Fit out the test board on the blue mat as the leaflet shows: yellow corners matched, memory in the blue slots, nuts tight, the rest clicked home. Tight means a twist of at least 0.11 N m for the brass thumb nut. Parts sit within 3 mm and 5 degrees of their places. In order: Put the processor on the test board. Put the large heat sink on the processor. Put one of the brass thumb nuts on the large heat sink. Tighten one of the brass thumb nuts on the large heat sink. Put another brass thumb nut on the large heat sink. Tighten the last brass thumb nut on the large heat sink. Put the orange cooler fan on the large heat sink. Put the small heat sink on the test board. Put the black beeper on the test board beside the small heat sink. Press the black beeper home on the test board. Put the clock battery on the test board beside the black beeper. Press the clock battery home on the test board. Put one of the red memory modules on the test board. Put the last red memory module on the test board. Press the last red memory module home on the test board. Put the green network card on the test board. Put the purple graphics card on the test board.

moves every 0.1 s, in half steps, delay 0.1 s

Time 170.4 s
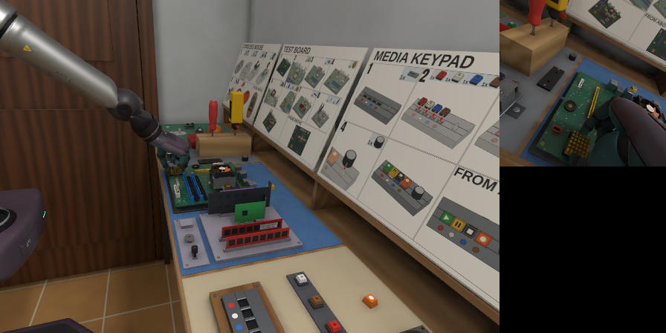C522 R449585444495597522595498532013t515527623i515566624m506545563r490543556l478542551e368482384

R499508498
R499514498
R499520498
R497526499
hold
hold
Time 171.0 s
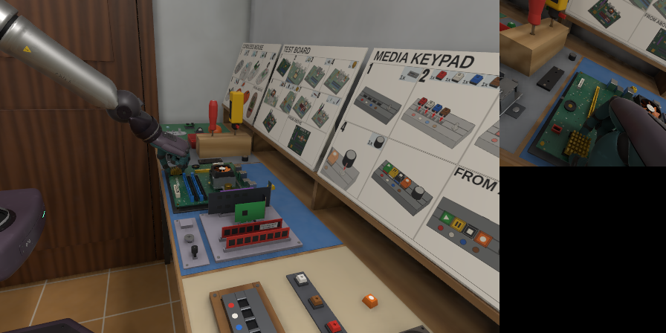C522 R450586444496597523595497532013t515527623i515565624m506545563r490543556l478542551e369482384

R497514499
R497508499
R497498499
R497492499
R497492499
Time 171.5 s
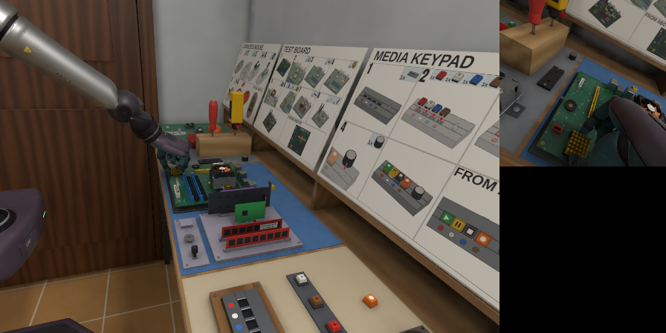C522 R450586444495597522595497532013t515527623i515565624m506545563r490543556l478542551e368482384

R499492498
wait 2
Rt503521494i503481494
Rt501507498i501493498
Rt500499500i500501500
Rt500497500i500503500
Rt500496500i500504500
